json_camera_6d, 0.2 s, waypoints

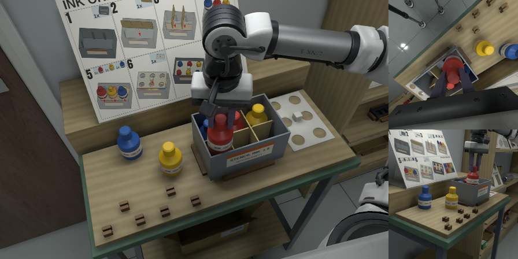R 56 -16 661, 5 61 79, -99 -5 10, 29. Camera 716, -5 -61 -79
{"arm": {"position": [0.056, -0.016, 0.661], "rotation": [-0.100, 0.793, -0.601, -0.994, -0.051, 0.098], "gripper": 0.029}}

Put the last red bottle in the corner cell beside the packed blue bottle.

{"arm": {"position": [0.057, -0.004, 0.677], "rotation": [-0.100, 0.792, -0.603, -0.994, -0.051, 0.098], "gripper": 0.000}}
